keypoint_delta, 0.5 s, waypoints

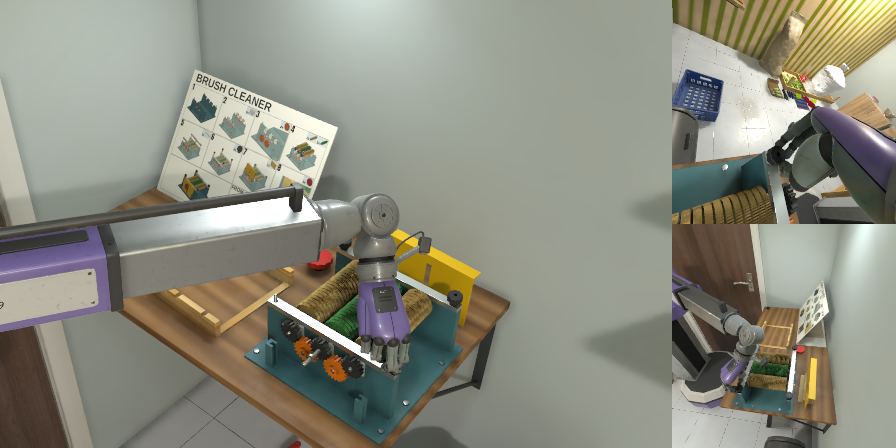R 122 819 766, 0 100 -1, 21 -1 -98, 7, tips 4 38 119, 23 64 122, 6 57 121, -8 28 64, -17 31 57. Base. Camera 955, 3 59 81, 100 -5 0

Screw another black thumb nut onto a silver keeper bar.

R504500502492499534507499469t514480504i500511500m500519501r499503514l499501513 B500500500
